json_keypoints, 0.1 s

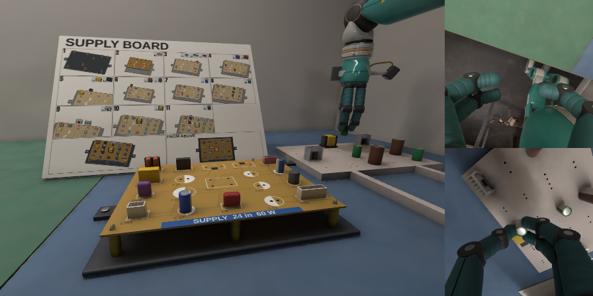R 614 -413 76, 0 0 -100, -87 50 0, 6, tips 0 -12 146, 12 11 146, -12 12 147. L 272 326 202, 0 1 -100, 28 -96 -1, 43, tips 0 31 130, 12 -29 130, -12 -29 131. Base. Head -11 15. Camera 186 -18 148, 95 -19 -26, -19 -98 0
{"right": {"points": [613.9, -412.9, 196.0, 625.7, -419.5, 76.0, 603.2, -406.6, 75.9], "thumb": [0.0, -11.5, 145.6], "index": [11.5, 11.2, 146.4], "middle": [-11.5, 12.0, 147.2]}, "left": {"points": [272.0, 325.5, 322.4, 280.7, 295.8, 202.2, 263.3, 356.6, 202.6], "thumb": [0.0, 31.0, 129.8], "index": [11.5, -29.3, 130.5], "middle": [-11.5, -29.4, 130.5]}, "base": [0.0, 0.0, 0.000], "head": [-0.196, 0.264]}

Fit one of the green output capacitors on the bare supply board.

{"right": {"points": [583.4, -368.2, 202.8, 592.2, -373.0, 82.8, 574.8, -363.0, 82.8], "thumb": [0.0, -6.1, 143.7], "index": [11.5, 7.1, 144.9], "middle": [-11.5, 5.5, 144.7]}, "left": {"points": [272.0, 325.5, 322.3, 280.6, 295.9, 202.1, 263.3, 356.5, 202.5], "thumb": [0.0, 30.9, 129.8], "index": [11.5, -28.9, 130.4], "middle": [-11.5, -29.1, 130.8]}, "head": [-0.199, 0.265]}
